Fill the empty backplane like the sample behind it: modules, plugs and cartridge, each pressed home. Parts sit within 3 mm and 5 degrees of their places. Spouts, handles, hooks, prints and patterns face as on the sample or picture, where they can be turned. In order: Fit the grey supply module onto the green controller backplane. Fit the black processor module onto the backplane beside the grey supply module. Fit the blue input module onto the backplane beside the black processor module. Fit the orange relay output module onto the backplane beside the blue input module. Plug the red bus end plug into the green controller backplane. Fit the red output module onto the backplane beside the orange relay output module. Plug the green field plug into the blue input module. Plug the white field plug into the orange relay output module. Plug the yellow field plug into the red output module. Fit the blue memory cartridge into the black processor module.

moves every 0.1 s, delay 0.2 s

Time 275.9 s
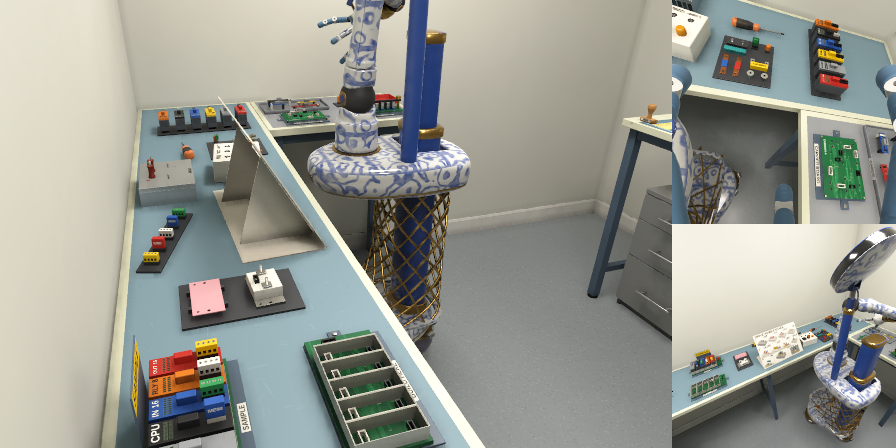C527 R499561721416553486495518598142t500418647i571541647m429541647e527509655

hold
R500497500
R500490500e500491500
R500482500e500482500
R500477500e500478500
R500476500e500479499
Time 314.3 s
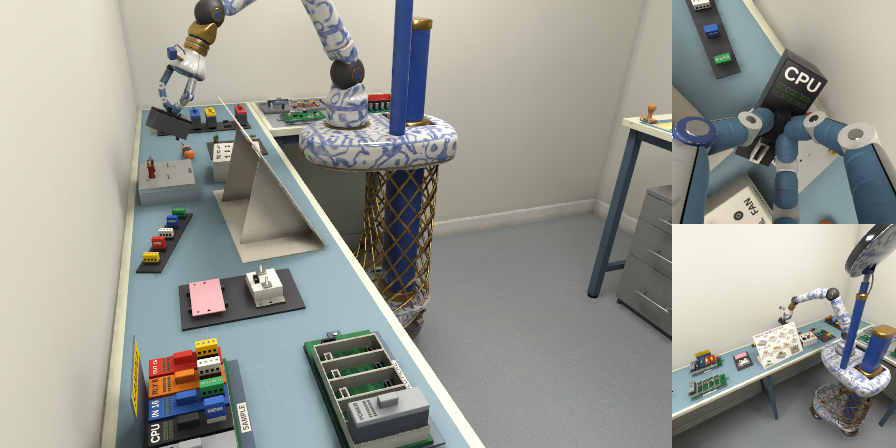C527 R398582573461585464431499572005t500483645i506505642m495505642e478505651

B500502500
B500505500
B500509500
B499512500
B499516500
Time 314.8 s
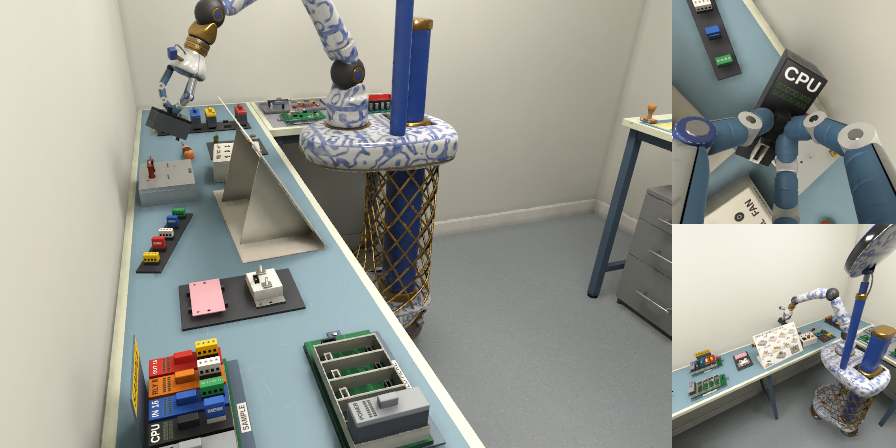C527 R398582572461585464431499572005t500483645i506505642m495505642e478505650

B499519500
B499522500
R500500500 B499525501
B499529501
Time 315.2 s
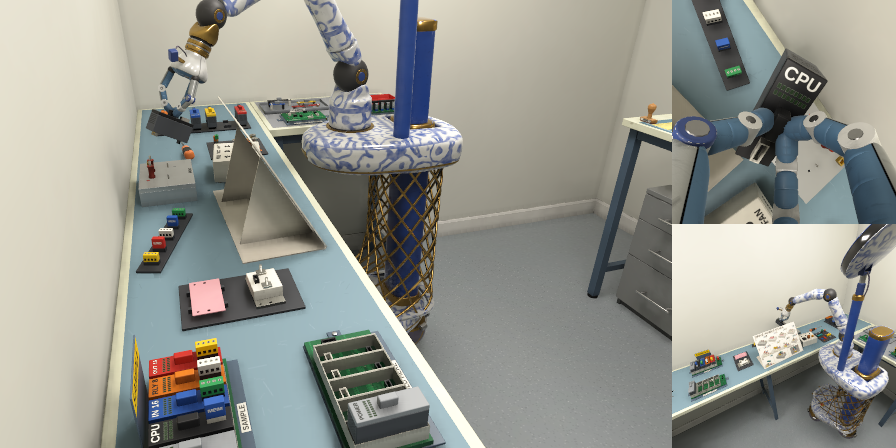C527 R401582565461585464431499572005t500483645i506505642m495505642e480505644

B499532500
B499534500
B499536501
B499540501
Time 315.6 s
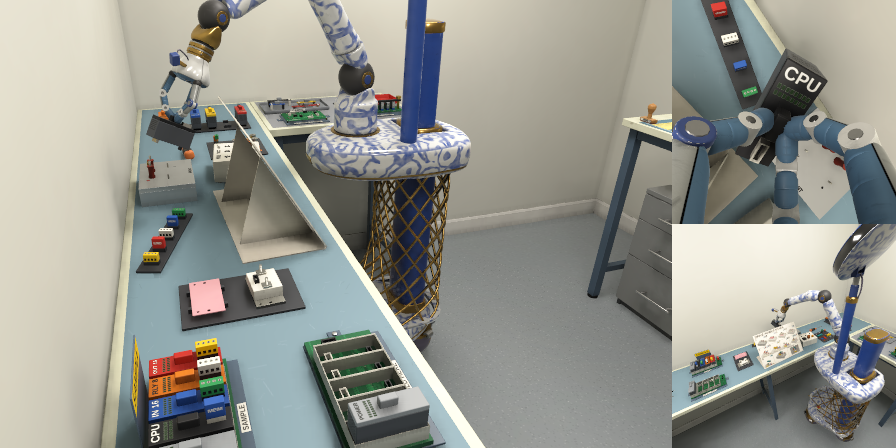C527 R405582552461585464431499572005t500483645i506505642m495505642e484505632

B498542500
B498543500
B498545500
B498547501
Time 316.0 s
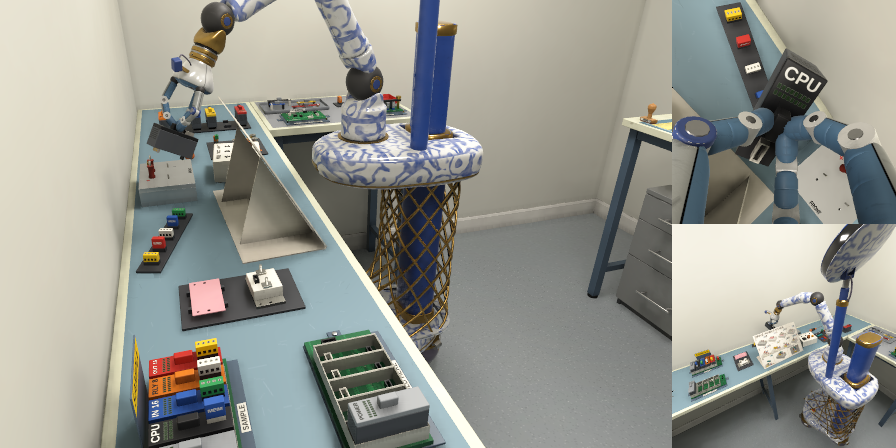C527 R411582535462585464430499572005t500483645i506505642m495505642e490505615

B498549501
B498550501
B498550500
B498552500
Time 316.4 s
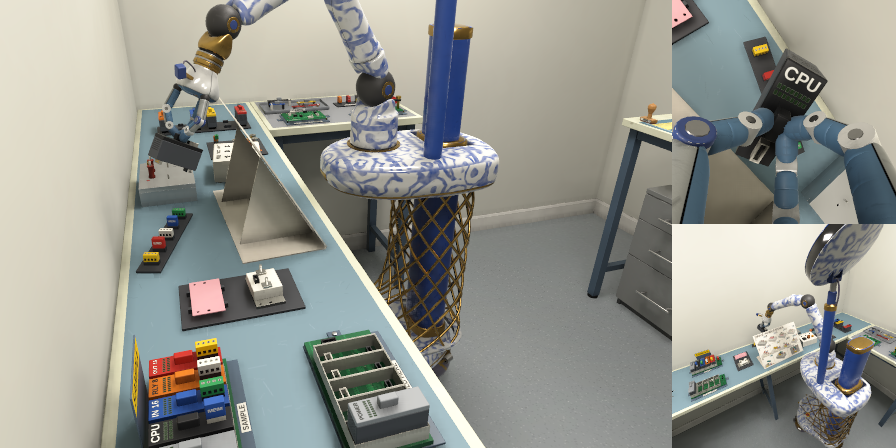C527 R418582515462585464430499572005t500483645i506505642m495505642e497505596

B498552501
B498552501
B499551501
B499552500
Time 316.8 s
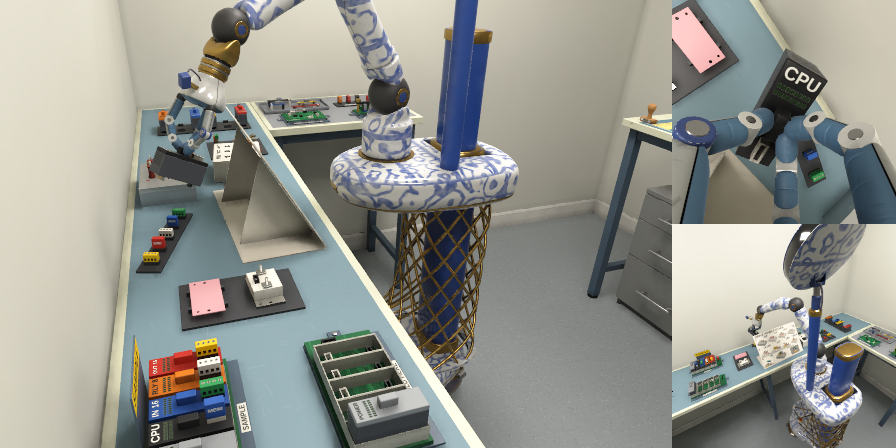C527 R426582493462585464430499572005t500483645i506505642m495505642e504505574

B498551500
B498550500
B498549501
B498548501
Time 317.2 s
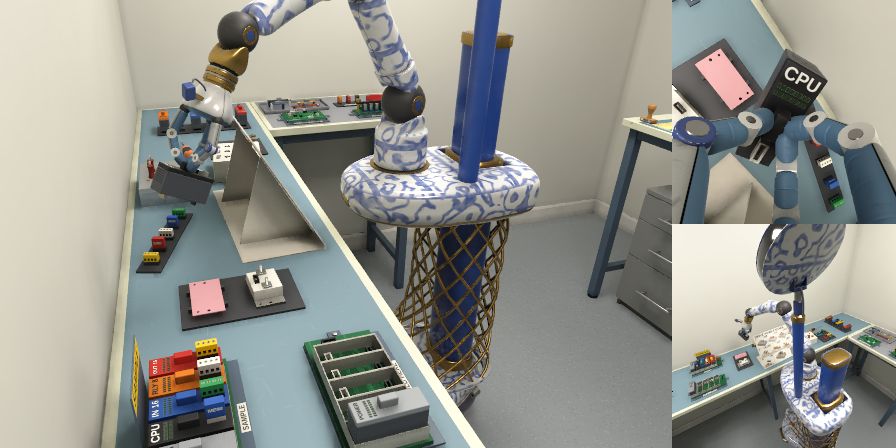C527 R433582472462585464430499572005t500483645i506505642m495505642e512505552

B498546501
B498545501
B498543500
B499541500
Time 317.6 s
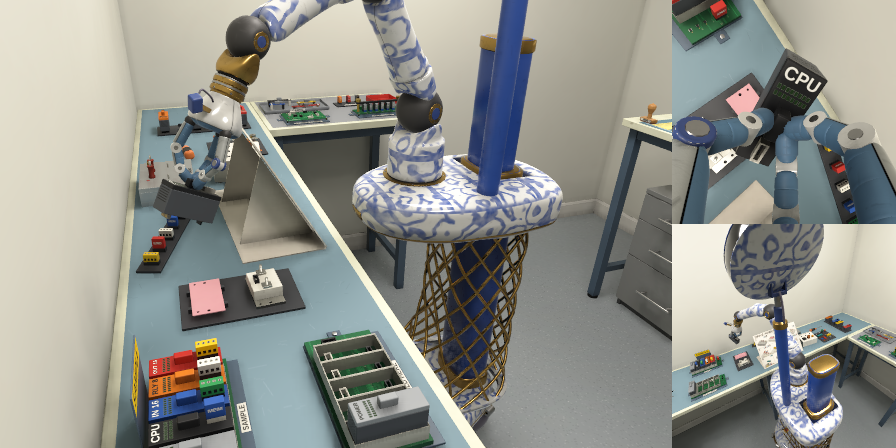C527 R440582452462585463430499571005t500483645i506505642m495505642e519505532

B499538501
B499535501
B499533500
B499530500
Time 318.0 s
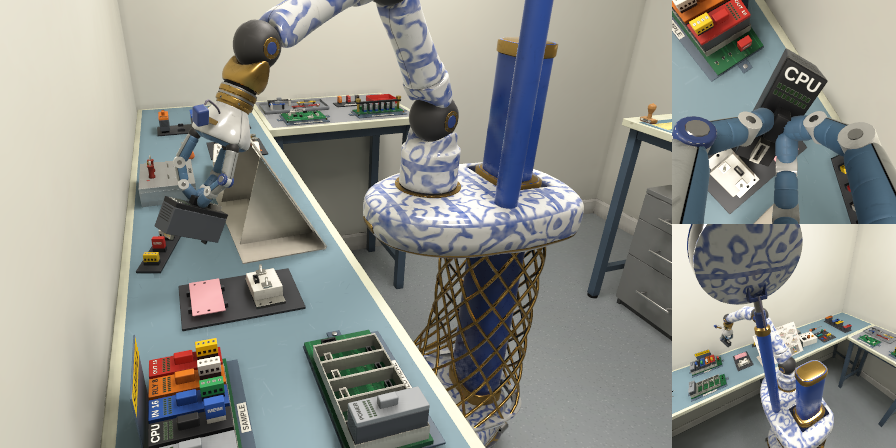C527 R446582435462585463430499571005t500483645i506505642m495505642e525505515

B499527500
B499524500
B499521500
B499517501
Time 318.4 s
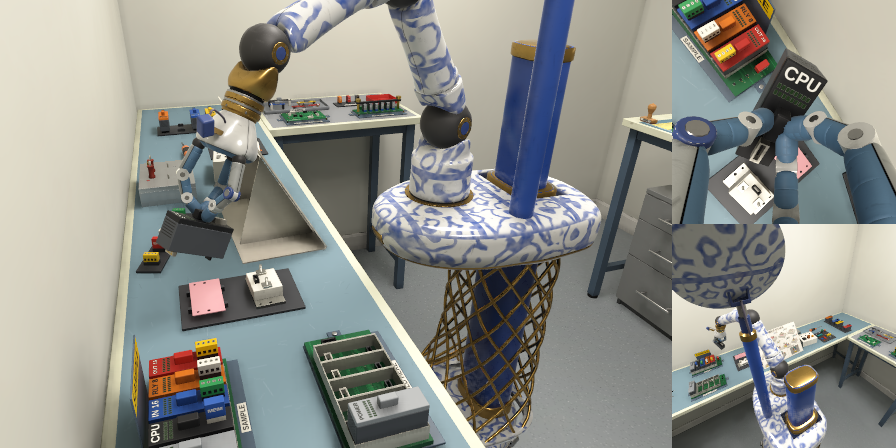C527 R450582422462585463430499571005t500483645i506505642m495505642e529505502

B499513501
B499510500
B500507500
hold
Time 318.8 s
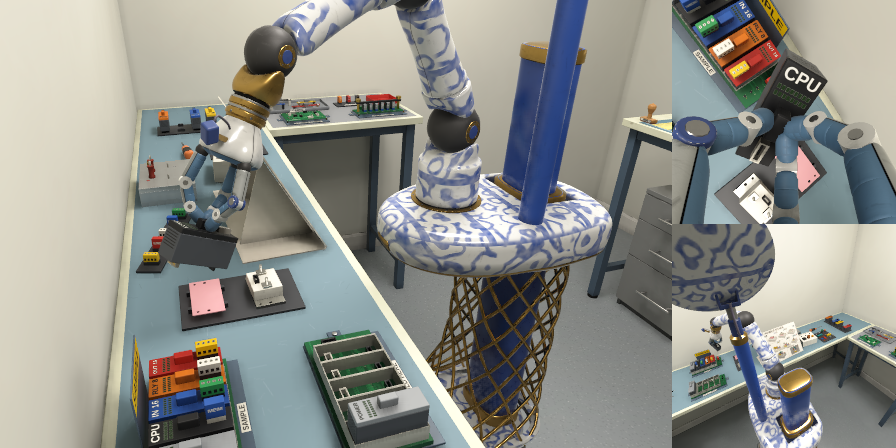C527 R453582416462585463430499571005t500483645i506505642m495505642e532505495

hold
hold
hold
hold
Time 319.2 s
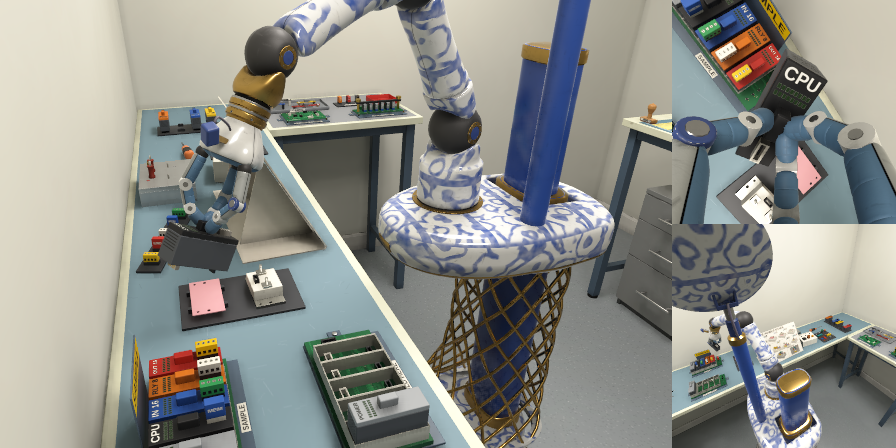C527 R453582415462585463430499571005t500483645i506505642m495505642e532505493

hold
R507500497500502498500
R516501492501503496500
R527502485503505493500
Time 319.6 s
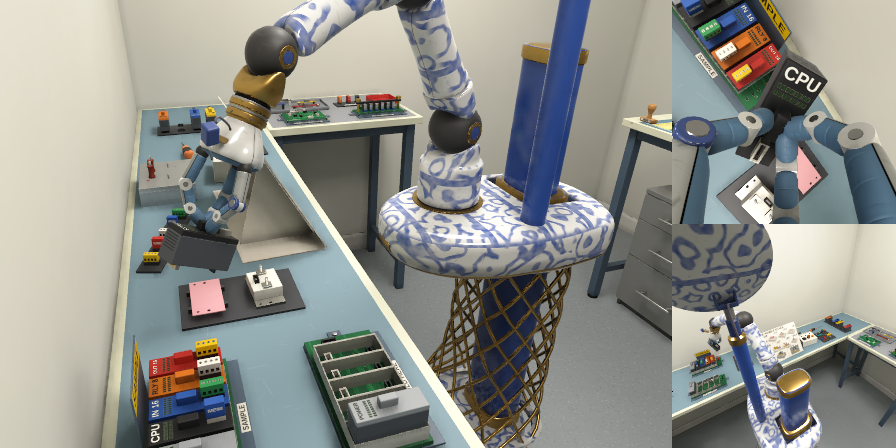C527 R454582414462585463430499571005t500483645i506505642m495505642e532505493

R536503481504508491500
R543506476505510489500
R548507473505511488500
R551510472506512487500
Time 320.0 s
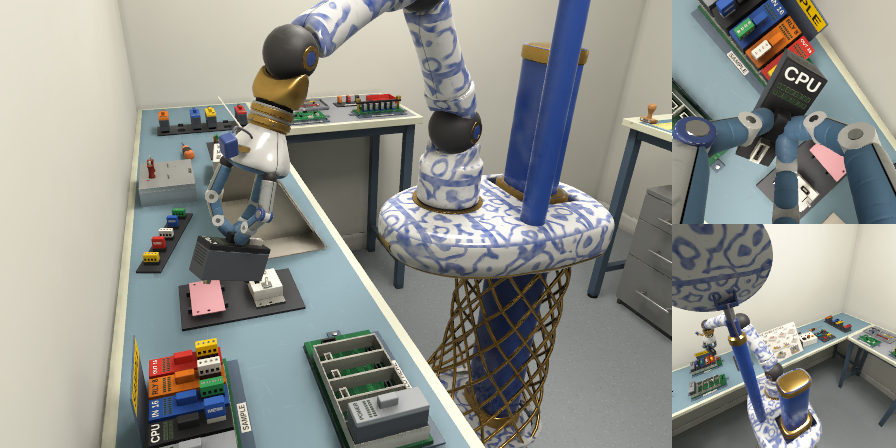C527 R467584408469591471437504578005t500483645i506505642m495505642e535506489

R551511472506512488500
R549514473507512488500
R548518474507512489500
R547523474507511490500
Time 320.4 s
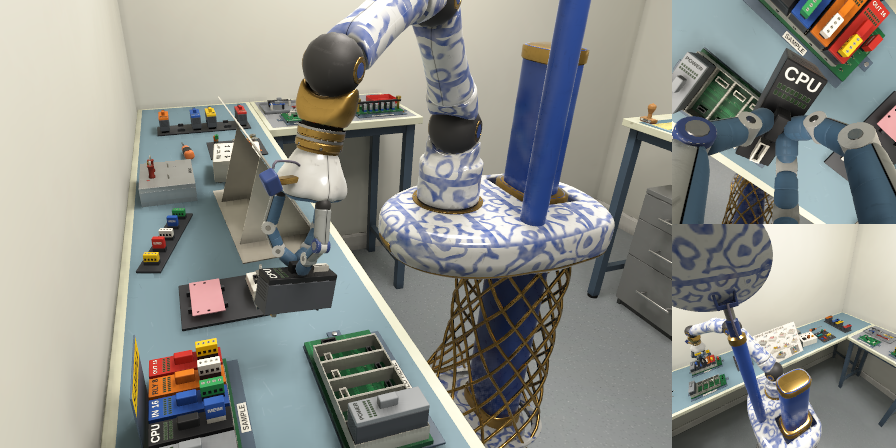C527 R489589395482597484454506588005t500483645i506505642m495505642e539511477

R543528477506510491500
R531532483505508493500
R519535489503505496500
R509533495501502498500
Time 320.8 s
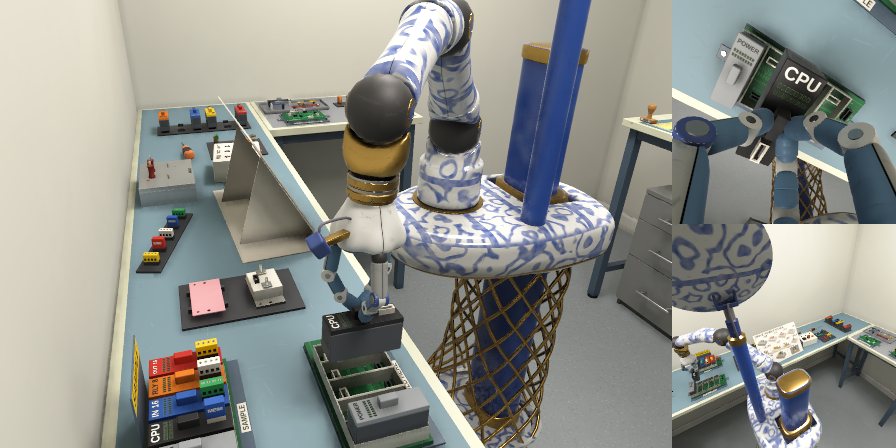C527 R509600385495600496470502595005t500483645i506505642m495505642e541521464

R503529499
R500523501
R499516500
R499508500
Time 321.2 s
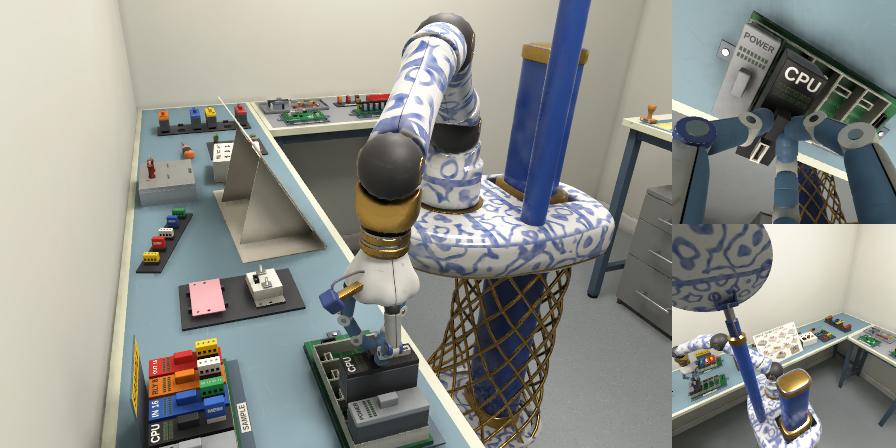C527 R513614383497600499473500596005t500483645i506505642m495505642e541528458

hold
R500499501
hold
hold
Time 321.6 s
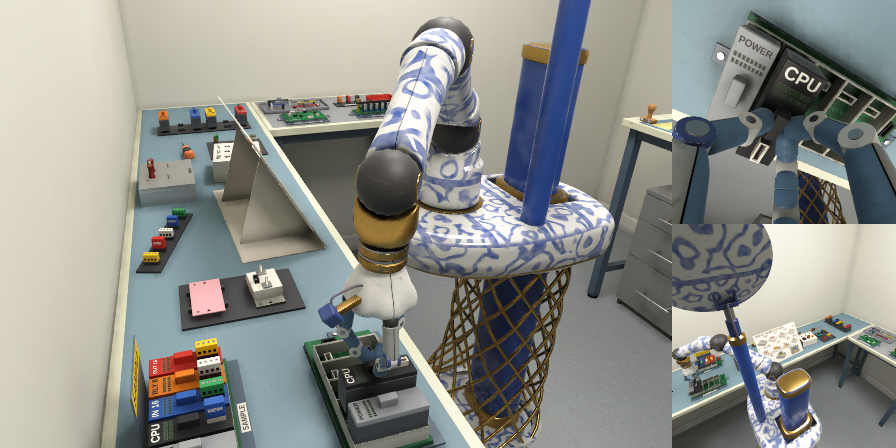C527 R512618383497600498473501596005t500483645i506505642m495505642e541529457

R500502500
R500505500501500499500
R500507500
R500507500
R500507500
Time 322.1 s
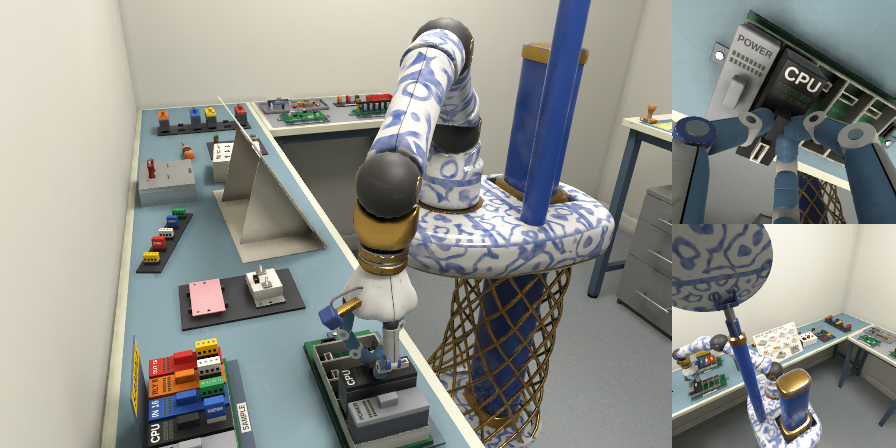C527 R513619383498600499473500596005t500483645i506505642m495505642e541530456

R500508500
R500510500
R500513501
R500515501m523484479
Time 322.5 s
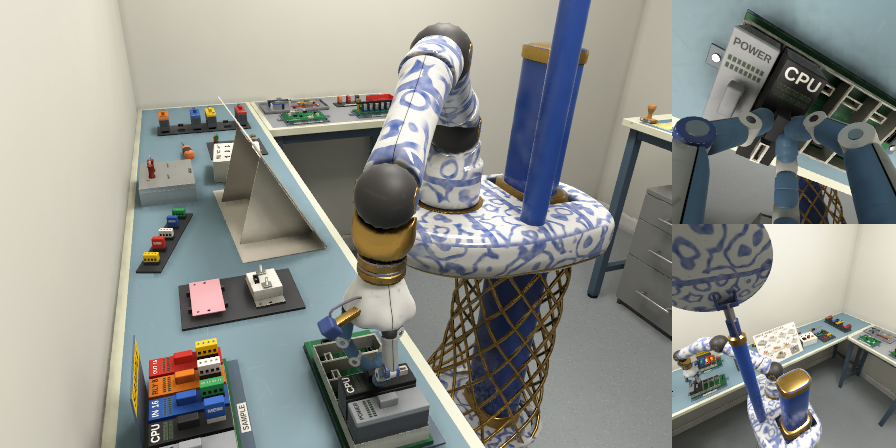C527 R512622383498600499473500596005t500483645i506505642m495505642e540531456

R500516500
R500514500
hold
R500509501i477484480
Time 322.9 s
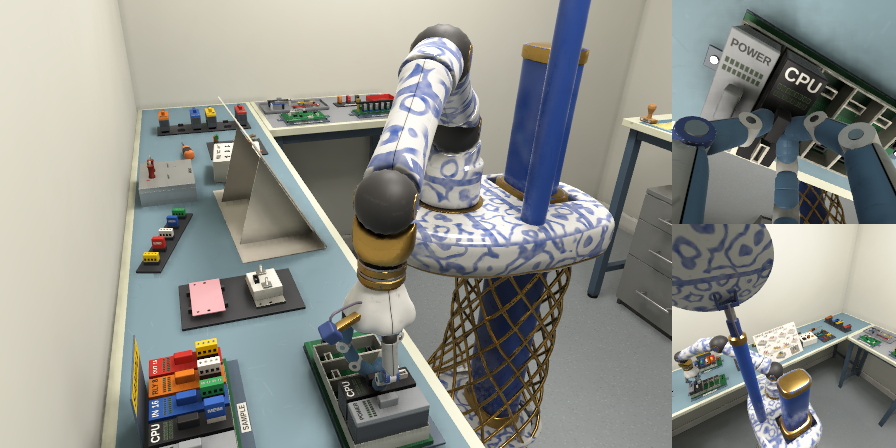C527 R513624383498600498473501596005t500484644i505506642m496506642e540532455

R500505501
R500500501
R500497501
R500497501
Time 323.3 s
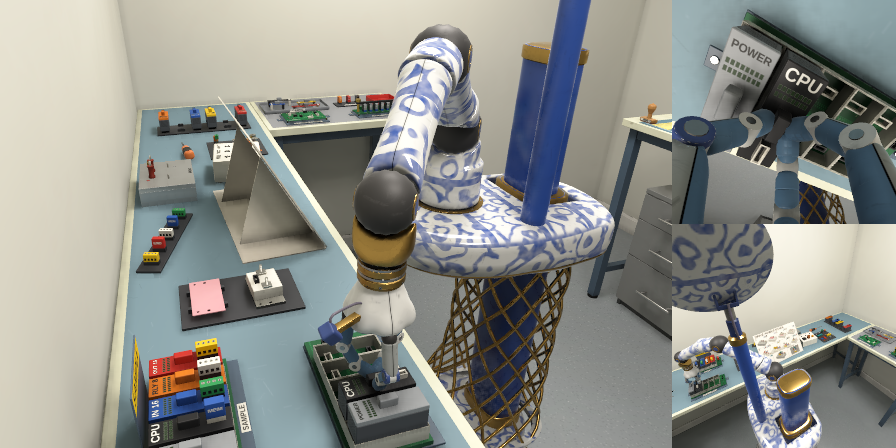C527 R513624383498600499473501596005t500484644i505506642m496506642e540532455

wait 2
Rt500512494i488491491m513491490
Rt500500499i499500500m501500500
Rt500499500i501500500m499500500
Rt500499500i501501500m499501500
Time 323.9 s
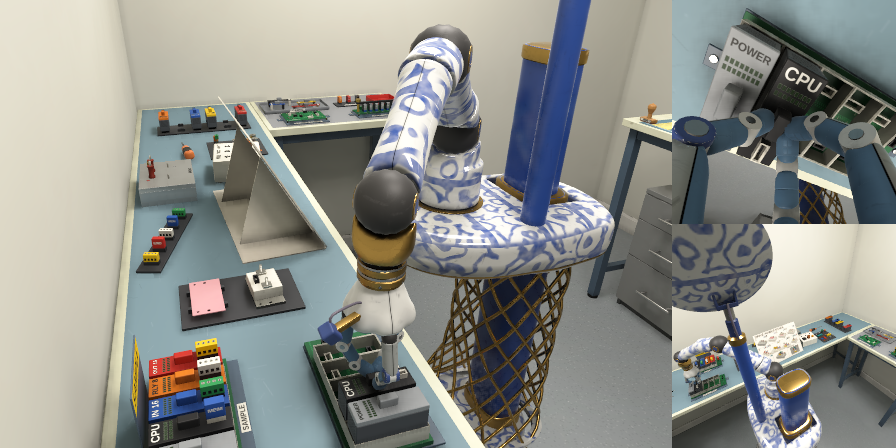C527 R513623383498600499473500596006t500483644i506506642m495506642e540532455

Rt500499499i501501499m499501499
Rt500499499i501501499m498501499
Rt500498500i501501500m498501500
Ri501501500
R500495500t500498501i505502502m495502502
R499486501i508503503m491503503
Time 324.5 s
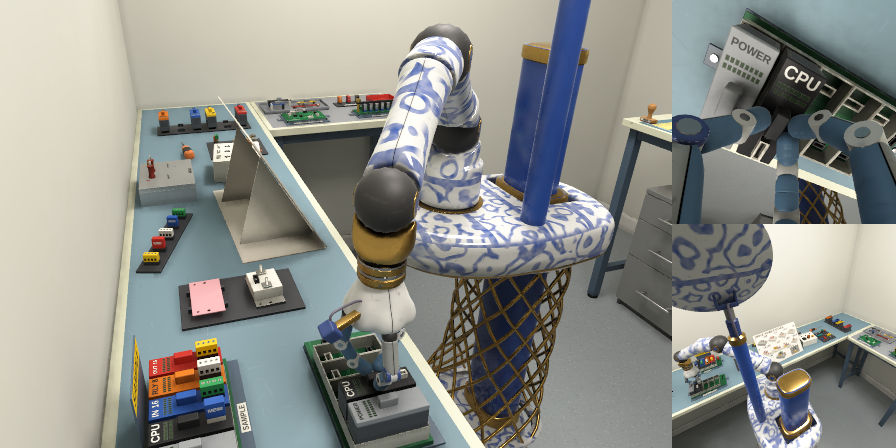C527 R513623383498600499473500596013t500480644i509508642m492508642e540531455

R494476508500498501500t500499502i509503503m490503503
R486469518500496502500t500499501i507502502m492502502
R477468530500493504500t500499501
R468472541500490505500i503501501m497501501
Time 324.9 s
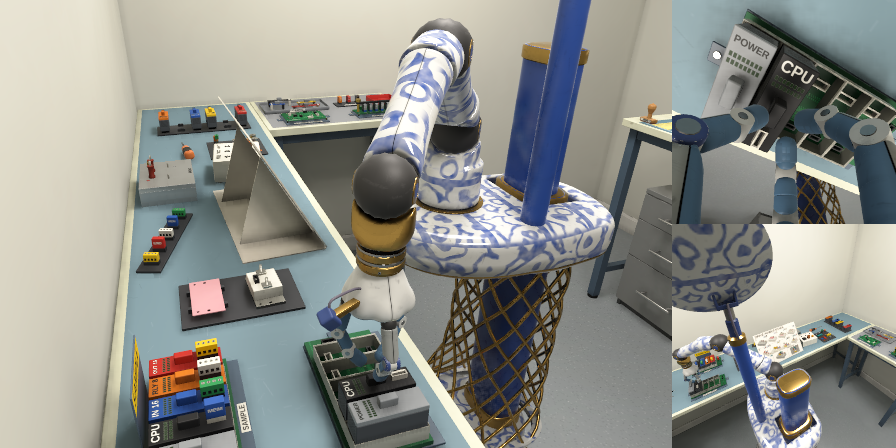C527 R511617384497600499471500596024t500478645i515510645m485510645e541528457

R464478548501488505500
R462483550502488506500e493476534
R461486550502488506500t500499500
R461488550502488506500
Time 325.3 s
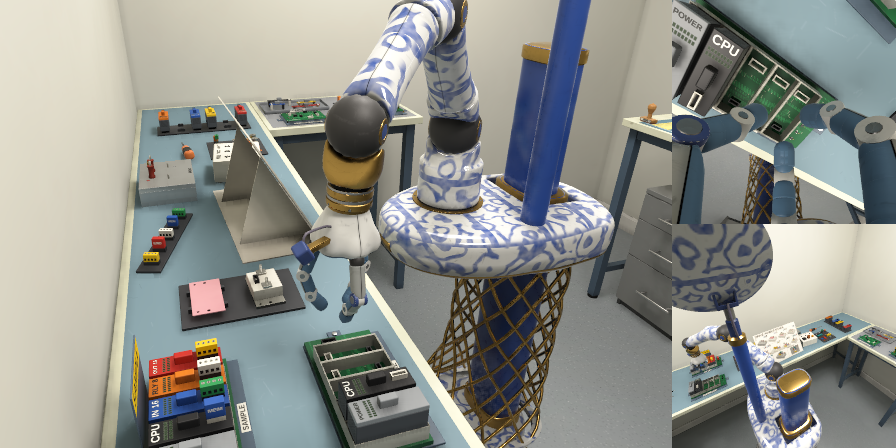C527 R498605401491600498458498591030t500477646i520512646m480512646e539515471

R461489550502488507500
R461490550503488507500
R461491550503488506500
R461492550503489506500
